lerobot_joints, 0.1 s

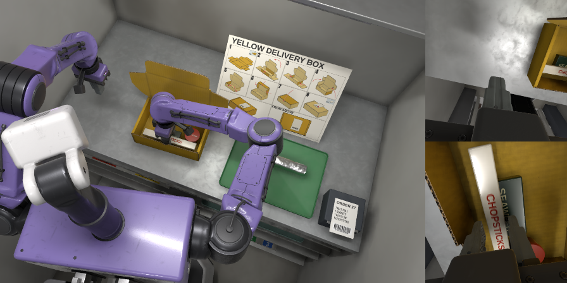R joints 83 20 77 94 -72 -89 22, 456 -16 46, 0 0 -100, 98 -18 0, 35. L joints 148 -11 -2 100 29 -56 -1, 520 212 208, 1 0 -100, -18 -98 0, 0. Torso joints 785. Base. Camera -74 -209 1186, 42 3 -91, 13 -99 3
{"right_j1.pos": 82.6, "right_j2.pos": 20.4, "right_j3.pos": 76.7, "right_j4.pos": 94.2, "right_j5.pos": -72.2, "right_j6.pos": -89.2, "right_j7.pos": 22.3, "right_grip.pos": 37, "left_j1.pos": 147.8, "left_j2.pos": -10.9, "left_j3.pos": -2.4, "left_j4.pos": 99.7, "left_j5.pos": 28.9, "left_j6.pos": -56.0, "left_j7.pos": -1.1, "left_grip.pos": 0, "t1.pos": 784.7, "forward.pos": 0.0, "left.pos": 0.0, "turn_left.pos": 0.0}

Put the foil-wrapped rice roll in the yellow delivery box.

{"right_j1.pos": 89.3, "right_j2.pos": 24.5, "right_j3.pos": 78.9, "right_j4.pos": 99.9, "right_j5.pos": -64.2, "right_j6.pos": -94.6, "right_j7.pos": 24.4, "right_grip.pos": 37, "left_j1.pos": 148.1, "left_j2.pos": -10.9, "left_j3.pos": -2.4, "left_j4.pos": 99.7, "left_j5.pos": 28.9, "left_j6.pos": -56.4, "left_j7.pos": -0.9, "left_grip.pos": 0, "t1.pos": 782.4, "forward.pos": 0.0, "left.pos": 0.0, "turn_left.pos": 0.0}
